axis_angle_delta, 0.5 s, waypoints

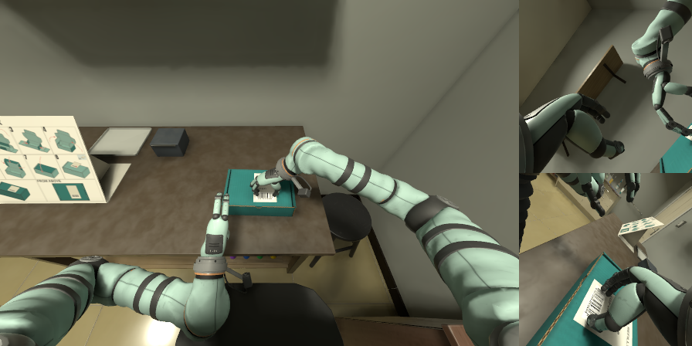R 431 -20 85, 0 0 -100, 13 99 0, 43, tips 12 11 104, 18 67 105, 4 66 105. L 336 86 178, 92 5 -38, -39 9 -92, 43, tips 12 -11 104, 18 -67 105, 3 -67 105. Base. Head 0 45. Camera 137 0 564, 62 0 -79, 0 -100 0

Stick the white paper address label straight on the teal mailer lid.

right position: -0.2 0.0 -1.0; rotation: -0.11 0.95 0.28 0.7; thumb: 0.0 0.0 0.0; index: 0.0 0.1 0.0; middle: -0.1 0.0 0.0
left position: 0.0 0.0 0.0; rotation: -0.47 -0.88 0.06 0.3; gripper: 4.2; thumb: 0.0 0.0 0.0; index: 0.0 0.0 0.0; middle: 0.0 -0.1 0.0
base: 0.0 0.0 0.0
head: -1.0 -0.1
